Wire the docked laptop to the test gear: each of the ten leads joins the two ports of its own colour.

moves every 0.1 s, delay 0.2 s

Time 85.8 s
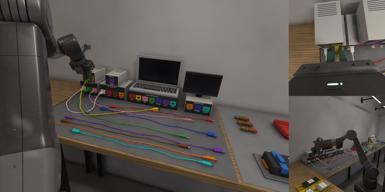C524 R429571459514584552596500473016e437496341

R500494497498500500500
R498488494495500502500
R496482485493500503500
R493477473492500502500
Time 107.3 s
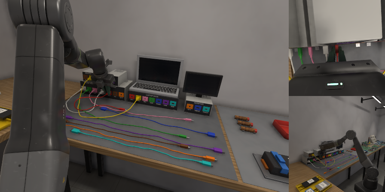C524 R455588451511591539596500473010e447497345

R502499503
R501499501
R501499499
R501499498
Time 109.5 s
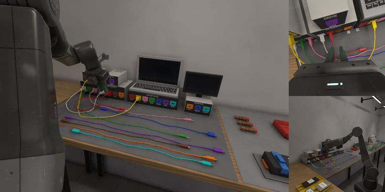C524 R455578436521590538587500451018e447488329

R511500492500518500500
R511500493500519500500
R511500493500519500500
R511500492500518500500
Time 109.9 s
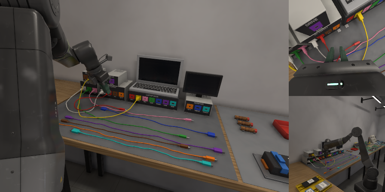C524 R460579433531590531570500429018e447489331

R511500492500518500500
R511500492500519500500
R511500492500519500500
R511500492500518500500
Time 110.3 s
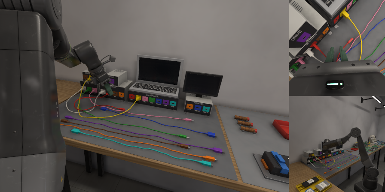C524 R464579430537590522551500414018e447490333

R511500492500518500500
R511501492500518500500
R511502492500519500500
R510502493500519500500
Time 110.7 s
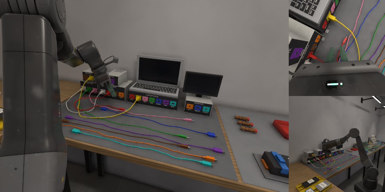C524 R469579428542590511525500403018e447492336

R510502493500518500500
R510503492500518500500
R510503492500518500500
R510503493500517500500
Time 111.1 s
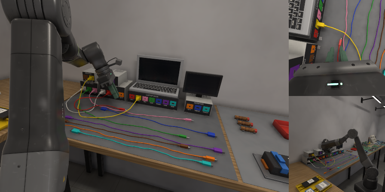C524 R474581425543590497493500400018e448494341

R508502494500514500500
R506502495500510500500
R503500497500506500500
R501499498
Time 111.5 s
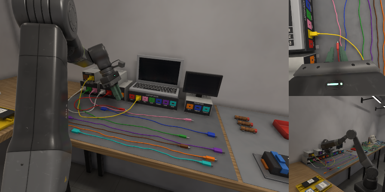C524 R477583422542590488472500404018e449496344

hold
hold
hold
R503508498
R505517497
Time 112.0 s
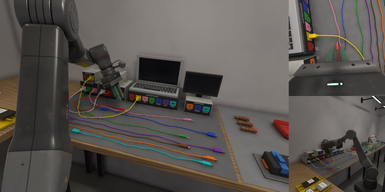C524 R477583422541590487470500405018e450496344

R506522496
R506522496
R504519497
R502514498
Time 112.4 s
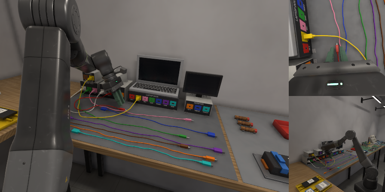C524 R479590422541590487470500405018e450498346

hold
R500501499
hold
R500500498500500500482
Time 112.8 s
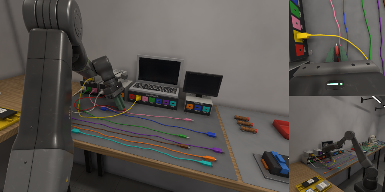C524 R480595421541590487470500405018e450499348

hold
hold
hold
R501499499
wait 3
R500489499500497500500
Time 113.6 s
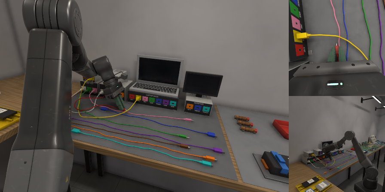C524 R480595421541590487470500405010e450499348

R500479499500492500500
R501471499500487500500
R501470500500484500500
R502479501501482500500
